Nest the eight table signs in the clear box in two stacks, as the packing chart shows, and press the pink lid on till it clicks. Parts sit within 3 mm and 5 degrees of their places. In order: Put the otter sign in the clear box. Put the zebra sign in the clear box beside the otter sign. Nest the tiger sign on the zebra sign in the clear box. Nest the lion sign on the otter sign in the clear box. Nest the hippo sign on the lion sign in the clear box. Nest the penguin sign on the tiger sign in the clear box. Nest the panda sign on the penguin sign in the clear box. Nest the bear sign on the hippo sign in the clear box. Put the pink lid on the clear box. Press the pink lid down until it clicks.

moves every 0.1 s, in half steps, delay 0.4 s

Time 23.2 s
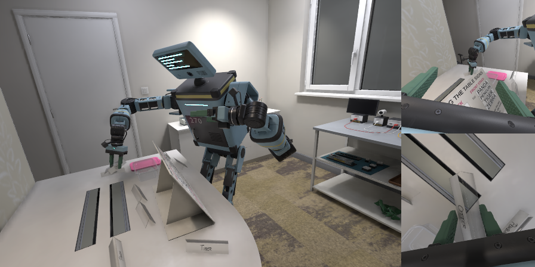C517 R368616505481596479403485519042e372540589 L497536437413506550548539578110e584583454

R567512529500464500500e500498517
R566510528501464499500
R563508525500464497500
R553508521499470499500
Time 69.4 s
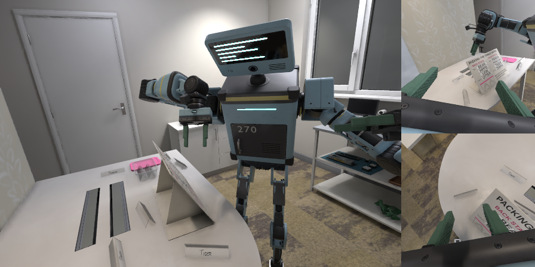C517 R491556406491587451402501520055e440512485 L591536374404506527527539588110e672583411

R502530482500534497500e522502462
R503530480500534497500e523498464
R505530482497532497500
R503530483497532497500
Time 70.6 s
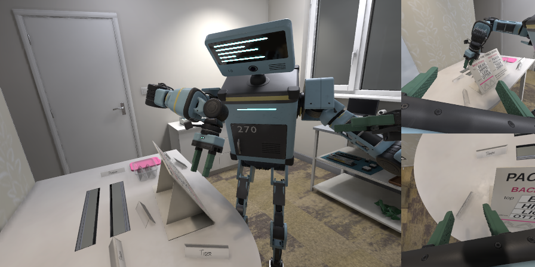C517 R493576393465587465442509581055e454516461 L591536374404506527527539588110e672583410

R506532483499532499500
R506530483499532496500
R505530485499534496500
R505530485497534497500
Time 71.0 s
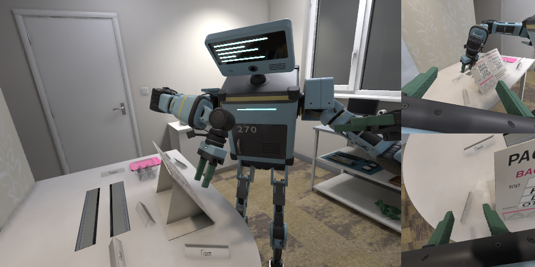C517 R494583389459587473465512593055e460521455 L591536374404507527527539588110e672583411

R506532483499532499500
R506540483499524499500
R506554483499518499500
R505568485
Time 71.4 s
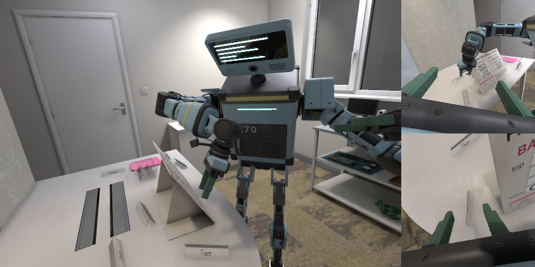C517 R495589386456588483490513599055e466525449 L591536374404507527527539588110e672583411

R506578486499502499500
R504582487
R504580487
R503564489
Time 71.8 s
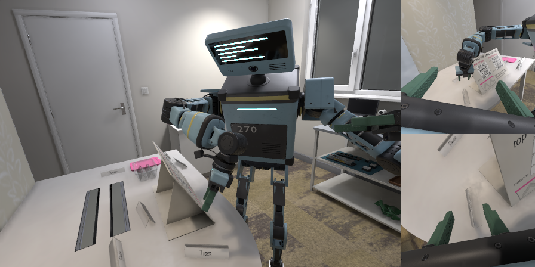C517 R496599382455589491510514598055e473532444 L591536374404506527527539588110e672583411

R503546492
R501524496
hold
hold
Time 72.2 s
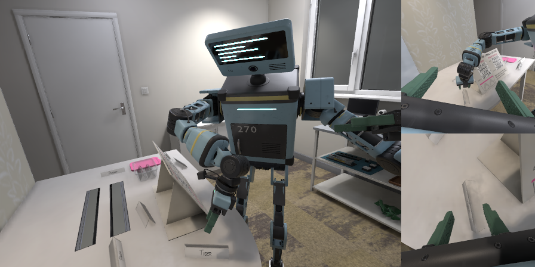C517 R497616379455589492511515598055e477543441 L591536374404507527527539588110e672583411

hold
hold
R490520501500500500496
R480544502
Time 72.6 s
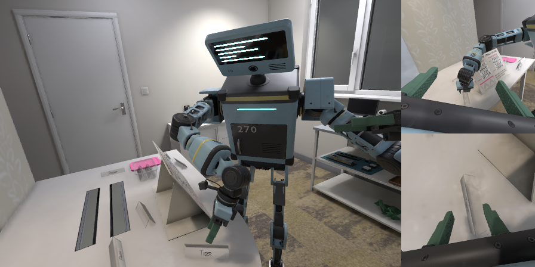C517 R497623378455589491510515598055e479547440 L591536374404506527527539588110e672583411

R475566502501502499500e503532503
R475574502
R483558503500500500500
R490536504
R496516501
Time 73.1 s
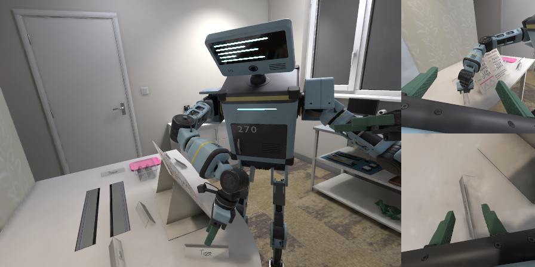C517 R495627378455589491510515598051e479550441 L591536374404506527527539588110e672583411

hold
hold
hold
R499508501500500500497
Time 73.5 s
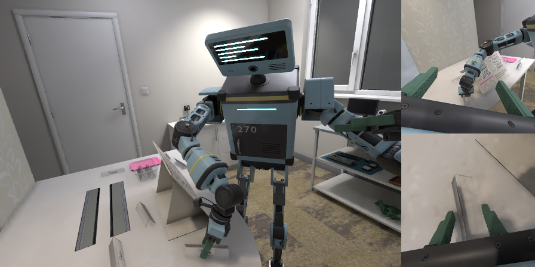C517 R491639378455589492511514598051e480556442 L591536374404506527527539588110e672583411

hold
hold
R499508499497500500497
hold
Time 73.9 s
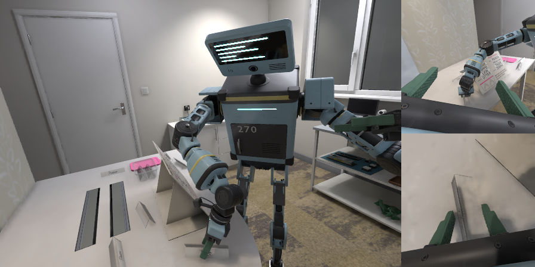C517 R491639378455589492511514598051e480556441 L591536374404506527527539588110e672583411

R497506497497500500497
hold
R497506494497500500497
hold
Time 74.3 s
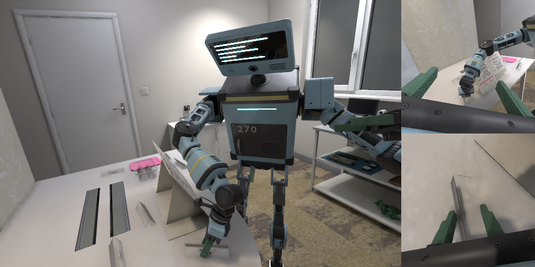C517 R491639379455589493511513598045e480556441 L591536374404506527527539588110e672583411

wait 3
R497502494
R497482494
R497456494
R500424497497496500500
R500404500500494500500
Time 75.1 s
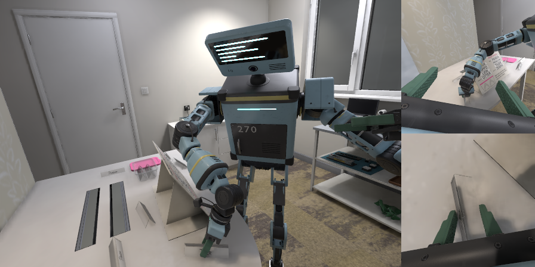C517 R491639379455589494512513598042e480556441 L591536374404506527527539588110e672583411

R499398501500486500500
R500408500500474500500
R499434499500468500500
R499458499500466500500e474462517
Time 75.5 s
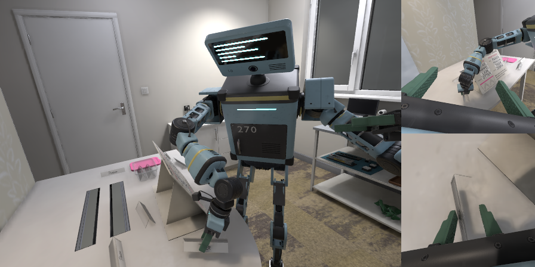C517 R491630378455589491510515598042e477550442 L591536373404506527527539588110e672583410

R500470500500464500500
R500472500500462500500
R500474500500464500500
R501472499500464500500
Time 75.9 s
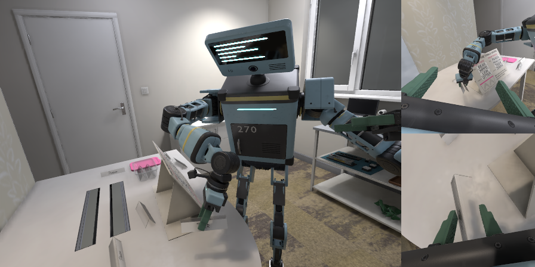C517 R491611378457589484493515599042e470538445 L591536374404506527527539588110e672583411

R503474500501464499500
R500474500499464499500
R500474500499464499500
R501474501500464500500
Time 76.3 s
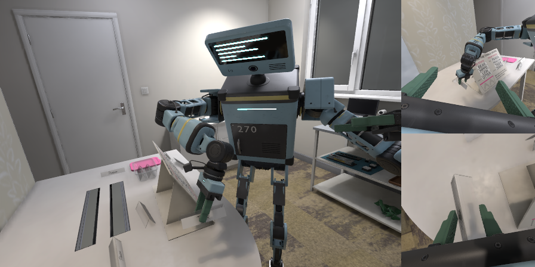C517 R491604378463589473466515593042e464532449 L591536374404506527527539588110e672583411

R503474500500464500500e480480522
R503474500500464500500
R503474503500464500500
R503474503499464499500
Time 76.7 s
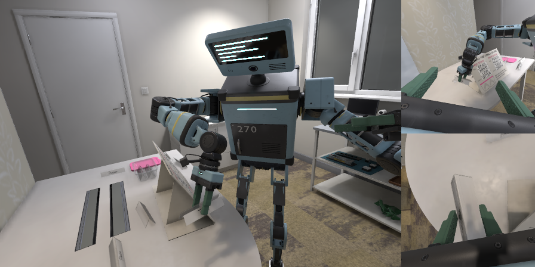C517 R491599378473589463442515580042e458529454 L591536374404506527527539588110e672583411

R503474503500462497500
R501472501501464499500
R501472501500464500500
R503472503500464500500
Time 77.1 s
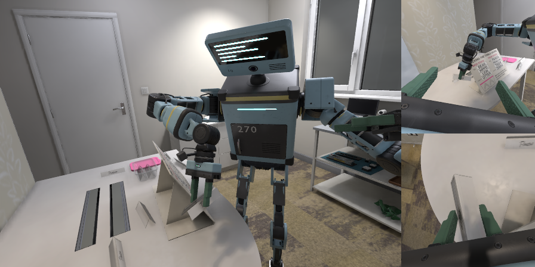C517 R492593379483589457422514561042e453526460 L591536374404506527527539588110e672583411

R504474504500464500500
R503474503499464499500e488494517
R501474504499462499500e488496517
R501474504500462500500e490496515
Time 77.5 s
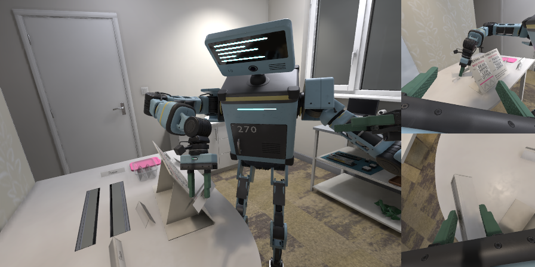C517 R492587379496589455408515536042e449525465 L591536374404506527527539588110e672583411

R501472504500464500500e493502510
R504472504500464500500e493502510
R503474506500464500500
R500474506500464500500
